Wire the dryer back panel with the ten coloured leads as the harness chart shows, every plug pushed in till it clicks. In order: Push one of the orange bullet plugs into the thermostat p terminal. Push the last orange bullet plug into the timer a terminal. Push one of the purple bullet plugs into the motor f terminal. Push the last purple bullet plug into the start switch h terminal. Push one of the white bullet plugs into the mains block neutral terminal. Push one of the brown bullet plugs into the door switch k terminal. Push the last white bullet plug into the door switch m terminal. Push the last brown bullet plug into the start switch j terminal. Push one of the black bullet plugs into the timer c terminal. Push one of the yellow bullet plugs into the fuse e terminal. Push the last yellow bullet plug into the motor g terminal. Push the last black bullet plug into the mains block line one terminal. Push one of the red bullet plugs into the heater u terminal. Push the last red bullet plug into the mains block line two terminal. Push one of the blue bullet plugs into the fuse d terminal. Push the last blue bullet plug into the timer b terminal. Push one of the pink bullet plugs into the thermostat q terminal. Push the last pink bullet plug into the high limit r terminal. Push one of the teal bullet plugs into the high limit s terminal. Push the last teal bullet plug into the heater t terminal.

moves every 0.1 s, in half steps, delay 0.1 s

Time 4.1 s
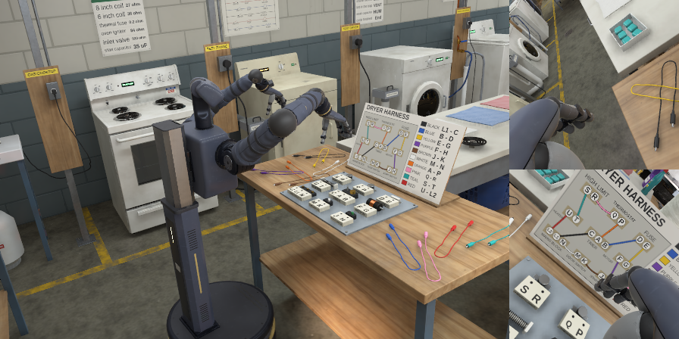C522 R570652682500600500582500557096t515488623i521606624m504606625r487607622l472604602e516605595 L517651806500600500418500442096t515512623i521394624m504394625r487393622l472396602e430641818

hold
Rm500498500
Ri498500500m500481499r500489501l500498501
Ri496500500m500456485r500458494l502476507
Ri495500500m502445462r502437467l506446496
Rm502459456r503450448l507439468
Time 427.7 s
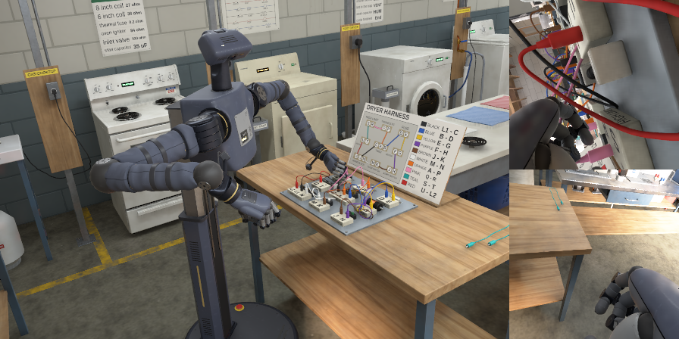C522 R494648508506594534599500484013t517527607i517567608m507543574r490540566l479540559e392610520 L591706710588546484518500598014t516473607i517432608m507456568r490459561l478461555e520613759

Lm499500505r500500503
Li500501500m500501504r500500502l500499503
L497496500m500500502r500500502l500500502
L491482501
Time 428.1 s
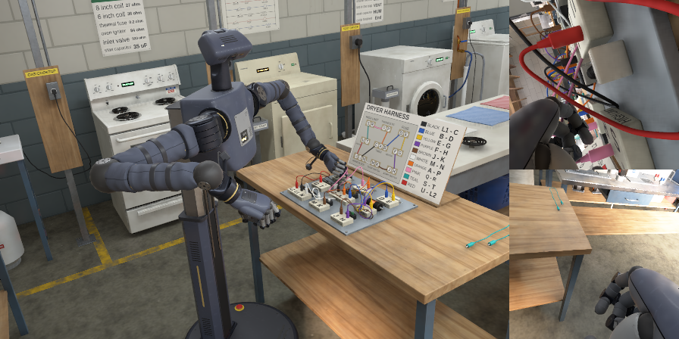C522 R494648508506594534599500484013t517527607i517567608m507543574r490540566l479540559e392610520 L591706710588546484518500598014t517473607i517433608m506457573r490459564l478461558e520613759

L482464503r500500501l501500501
L475440506r500500501
L472420505
L480410502e455426513
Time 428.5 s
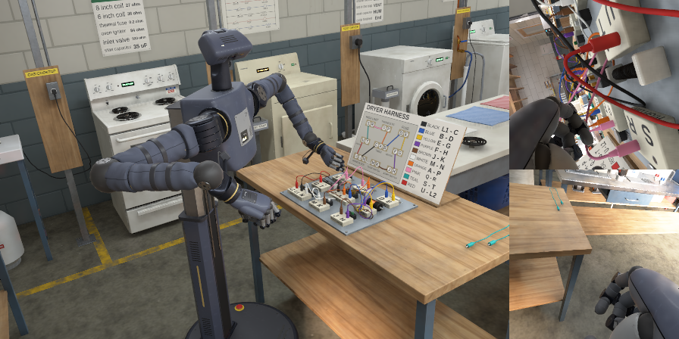C522 R494648508506594534599500484013t517527607i517567608m507543574r490540566l479540559e392610520 L586694711588546484518500598014t517473607i517433608m506456574r490459566l479461559e515601762

L490410500e454432508
L497428500
L498454501
L501478502
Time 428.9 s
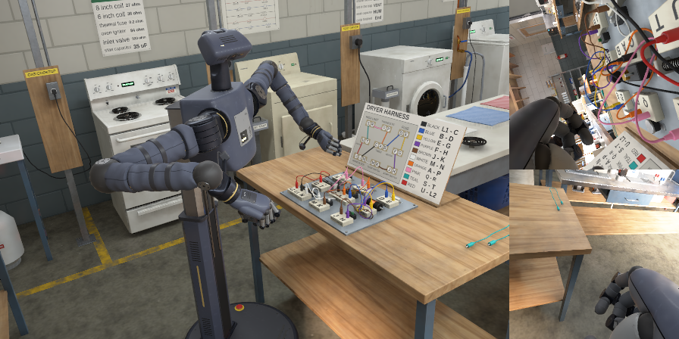C522 R494648508506594534599500484013t517527607i517567608m507543574r490540566l479540559e392610520 L585678711587546484518500598014t517473607i517433608m506456574r490459566l479461559e508589763

L503492500
hold
hold
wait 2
L504500495499500498500
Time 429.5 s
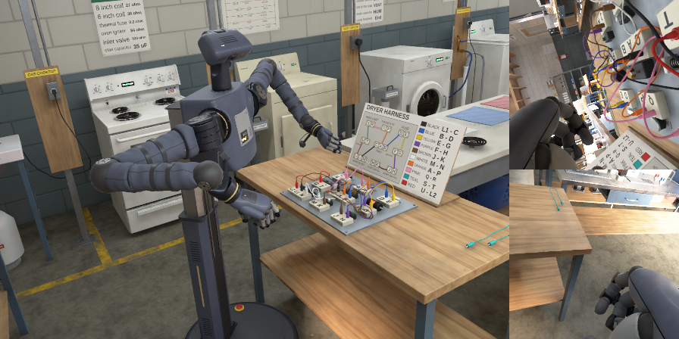C522 R494648508506594534599500484013t517527607i517567608m507543574r490540566l479540559e392610520 L585677711588546484518500598014t517473607i517433608m506456574r490459566l479461559e507588762

L507498490498500497500
L512496486495498496500
L516494481494498495500
L518492477494498492500e512514499
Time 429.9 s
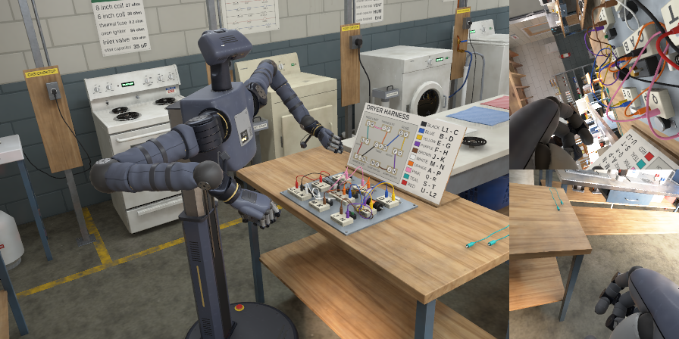C522 R494648508506594534599500484013t517527607i517567608m507543574r490540566l479540559e392610520 L587676708589543483518502598014t517473607i517433608m506456574r490459566l479461559e508591763

L522490472493496490500e518514497
L524490468493494490500e516518498
L527488466492492489500e516524498
L528488467492492489500e518526497
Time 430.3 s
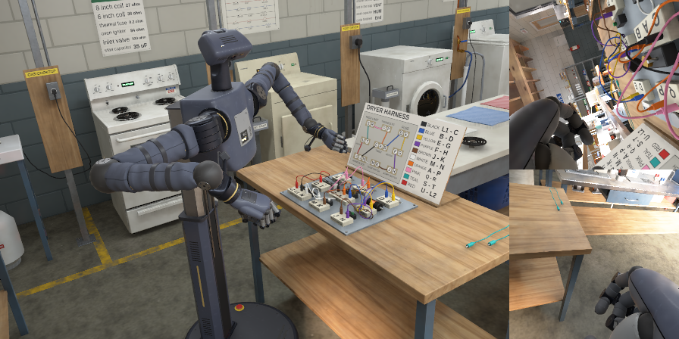C522 R494648508506594534599500484013t517527607i517567608m507543574r490540566l479540559e392610520 L592674702592536484514506599014t517473607i517433608m506456574r490459566l479461559e512595762

L530488466490490490500e519528496
L531488468490488490500e519532496
L532490469493486490500e518532494
L532492472496484491500e518534494
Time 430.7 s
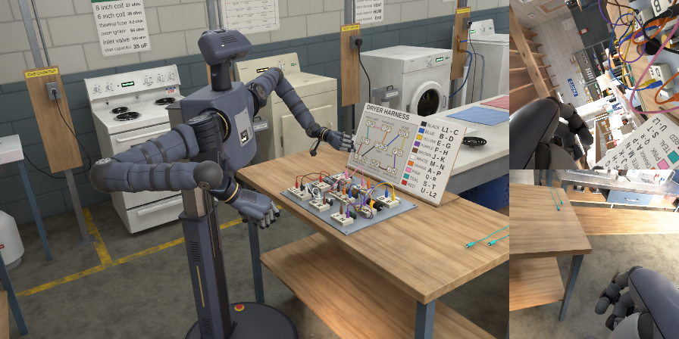C522 R494648508506594534599500484013t517527607i517567608m507543574r490540566l479540559e392609520 L599671695596527490507512599014t517473607i517433608m506456574r490459566l479461559e516601761

L530494473497482492500e518534494
L530496476496480495500e517534493
Re501502502 L529500482499478498500e516536491
L525506487503478500500e511536492
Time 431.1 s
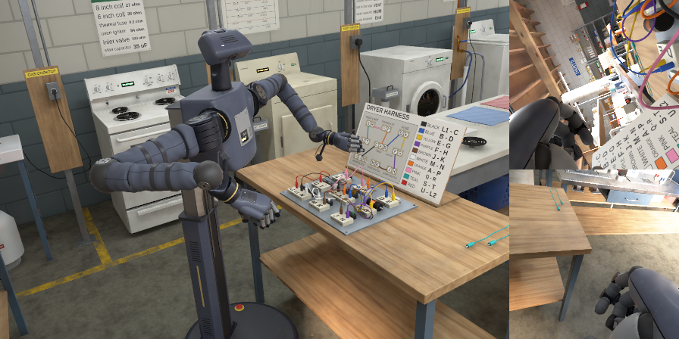C522 R494648508506594534599500484013t517527607i517567608m507543574r490540566l479540559e392610520 L607670690597523503493514599014t517473607i517433608m506456574r490459566l479461559e520609760

L520510490505480504500e507538493
L517514493507480507500e504540492
L513520493509482509500e504538492
L508522494509484513500e501538492
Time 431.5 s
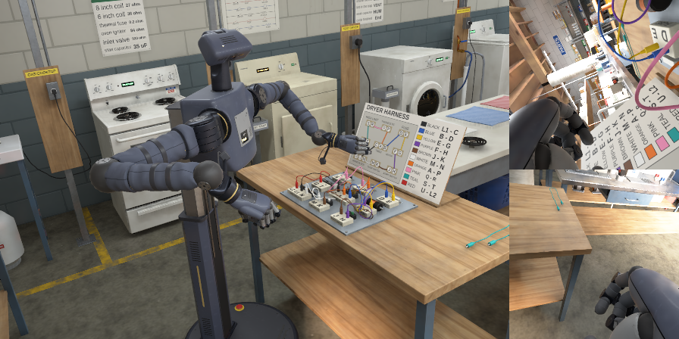C522 R494648508506594534599500484013t517527607i517567608m507543574r490540566l479540559e392610520 L611673689595526519478509597014t517473607i517433608m506456574r490459566l479461559e521618758

L504524495510486517500e497538492
L496528495511488519500e494540492
L494528495512492521500e493538493
L491528494511496522500e490536493
